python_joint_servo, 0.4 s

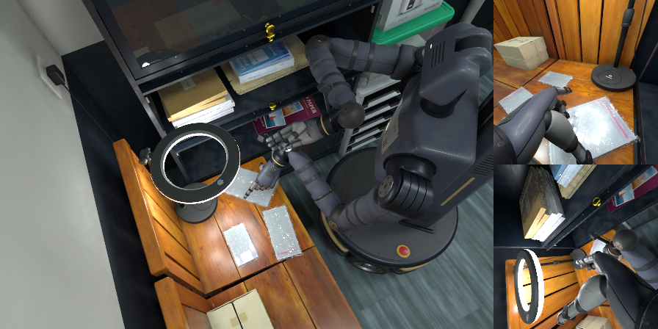R joints 92 -1 -79 121 38 -104 -145, 430 162 740, 63 77 -12, 48 -50 -72, 96, tips 15 -12 123, 21 106 124, 4 106 125, -13 107 122, -28 104 102. L joints 16 0 -33 100 140 107 -64, 529 149 396, 50 0 -87, -3 -100 -2, 96, tips 17 31 114, 23 -124 115, 6 -44 75, -10 -40 68, -22 -39 61. Torso joints 265. Camera 263 646 1552, 24 -42 -87, -93 -35 -9
right.servo_j([1.609, -0.024, -1.378, 2.110, 0.671, -1.815, -2.529])
right.gripper.move(0.096)
right.move_thumb(0.015, -0.012, 0.123)
right.move_index(0.021, 0.106, 0.124)
right.move_middle(0.004, 0.106, 0.125)
right.move_ring(-0.013, 0.107, 0.122)
right.move_little(-0.028, 0.104, 0.102)
left.servo_j([0.281, 0.005, -0.582, 1.747, 2.447, 1.860, -1.110])
left.gripper.move(0.096)
left.move_thumb(0.017, 0.031, 0.114)
left.move_index(0.023, -0.124, 0.115)
left.move_middle(0.006, -0.044, 0.075)
left.move_ring(-0.010, -0.040, 0.068)
left.move_little(-0.022, -0.039, 0.061)
torso.move(0.265)

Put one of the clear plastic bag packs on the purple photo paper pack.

left.servo_j([0.278, -0.011, -0.559, 1.577, 2.462, 1.713, -1.014])
left.move_index(0.023, -0.125, 0.115)
left.move_middle(0.006, -0.043, 0.075)
left.move_little(-0.021, -0.039, 0.061)
